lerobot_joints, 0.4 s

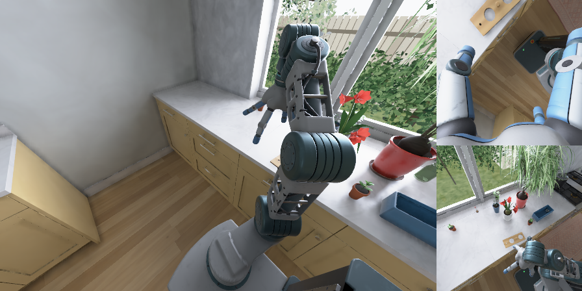R joints 104 -57 -8 73 0 115 -136, 188 -338 1248, 0 0 -100, 0 100 0, 160, tips 0 -93 158, 124 0 138, 0 93 158, -124 0 138. Torso joints 579. Base. Head -43 42. Camera 1 106 1558, 54 -51 -67, -68 -73 0
{"j1.pos": 103.8, "j2.pos": -57.3, "j3.pos": -8.0, "j4.pos": 72.8, "j5.pos": -0.2, "j6.pos": 115.1, "j7.pos": -136.2, "grip.pos": 100, "thumb_x.pos": 0.0, "thumb_y.pos": -93.3, "thumb_z.pos": 157.6, "index_x.pos": 124.0, "index_y.pos": 0.0, "index_z.pos": 138.1, "middle_x.pos": 0.0, "middle_y.pos": 93.1, "middle_z.pos": 157.6, "ring_x.pos": -123.9, "ring_y.pos": 0.0, "ring_z.pos": 138.3, "t1.pos": 578.6, "forward.pos": 0.0, "left.pos": 0.0, "turn_left.pos": 0.0, "pan.pos": -43.2, "tilt.pos": 41.8}

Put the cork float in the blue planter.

{"j1.pos": 103.9, "j2.pos": -57.3, "j3.pos": -8.1, "j4.pos": 73.0, "j5.pos": -0.2, "j6.pos": 115.0, "j7.pos": -136.4, "grip.pos": 100, "thumb_x.pos": 0.0, "thumb_y.pos": -93.3, "thumb_z.pos": 157.6, "index_x.pos": 123.8, "index_y.pos": 0.0, "index_z.pos": 138.4, "middle_x.pos": 0.0, "middle_y.pos": 93.1, "middle_z.pos": 157.6, "ring_x.pos": -123.8, "ring_y.pos": 0.0, "ring_z.pos": 138.4, "t1.pos": 578.6, "forward.pos": 26.8, "left.pos": -1.7, "turn_left.pos": -7.7, "pan.pos": -43.2, "tilt.pos": 41.8}
